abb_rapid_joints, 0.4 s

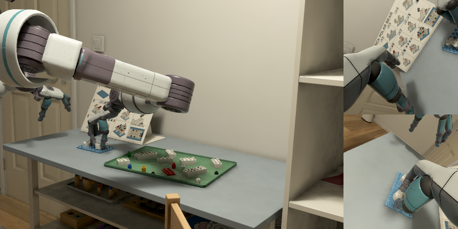R joints 89 53 -81 109 86 -49 -28, 633 -114 39, 0 -1 -100, 23 97 -1, 12, tips 22 36 153, 23 81 155, 9 56 78. L joints 77 52 -67 129 13 -74 40, 679 148 142, 40 26 -88, -84 48 -24, 119, tips 22 14 152, 30 -130 154, 6 -130 154. Torso joints 430. Camera -1048 -1081 567, 92 34 -20, 35 -94 3
T_ROB_R: MoveAbsJ [89.1,52.9,-80.8,108.7,85.6,-48.7,-28.1], vmax, fine, tool0;
T_ROB_R: g_MoveTo 12.3;
T_ROB_R: Set_thumb [21.9,36.2,153.3];
T_ROB_R: Set_index [23.3,81.4,154.7];
T_ROB_R: Set_middle [9.0,56.4,78.4];
T_ROB_L: MoveAbsJ [76.8,52.0,-66.7,129.4,12.8,-73.7,39.7], vmax, fine, tool0;
T_ROB_L: g_MoveTo 119.0;
T_ROB_L: Set_thumb [21.6,13.5,151.9];
T_ROB_L: Set_index [29.9,-129.7,153.6];
T_ROB_L: Set_middle [5.8,-130.2,154.5];
Set_torso [429.7];

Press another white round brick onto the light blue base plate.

T_ROB_R: MoveAbsJ [88.8,53.1,-80.4,108.1,86.5,-48.2,-28.8], vmax, fine, tool0;
T_ROB_R: g_MoveTo 0.0;
T_ROB_R: Set_thumb [26.1,65.2,144.0];
T_ROB_R: Set_index [27.9,52.5,144.7];
T_ROB_R: Set_middle [9.1,56.4,78.3];
